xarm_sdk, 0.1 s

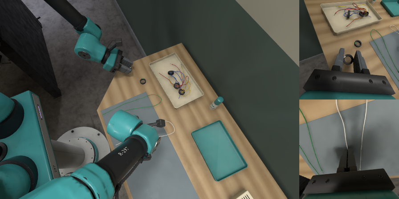R 543 -202 27, 20 2 -98, -9 -99 -4, 1. L 624 82 49, 67 -50 -55, -57 -82 6, 28. Camera 528 -335 686, 16 34 -93, 89 -45 -1
right.set_servo_cartesian([542.8, -202.0, 27.1, -177.5, -11.4, -5.8])
right.set_gripper_position(7)
left.set_servo_cartesian([623.8, 82.2, 49.0, 174.2, -56.3, -29.8])
left.set_gripper_position(250)

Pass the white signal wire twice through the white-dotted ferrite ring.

right.set_servo_cartesian([548.7, -203.6, 36.8, -171.0, -20.6, -10.1])
right.set_gripper_position(0)
left.set_servo_cartesian([612.9, 50.8, 59.4, 160.3, -57.4, -19.0])
left.set_gripper_position(10)
